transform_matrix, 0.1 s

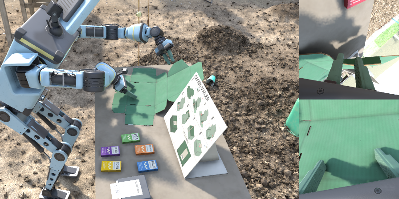R 526 32 818, 71 23 -66, 30 -95 0, 96. L 713 270 895, 49 -70 -52, 67 -9 74, 22. Base. Camera 817 -1610 1948, -10 81 -58, 99 13 1
right matrix: 0.633 0.303 0.713 0.526 0.201 -0.953 0.227 0.032 0.748 0.000 -0.664 0.818; gripper: 0.096
left matrix: 0.565 0.665 0.488 0.713 0.710 -0.091 -0.698 0.270 -0.420 0.741 -0.524 0.895; gripper: 0.022
base: 0.000 0.000 0.000

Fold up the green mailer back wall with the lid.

right matrix: 0.661 0.303 0.686 0.525 0.213 -0.953 0.216 0.030 0.719 0.003 -0.695 0.800
left matrix: 0.335 0.793 0.509 0.725 0.672 0.177 -0.719 0.271 -0.660 0.583 -0.474 0.877
base: 0.000 0.000 0.001
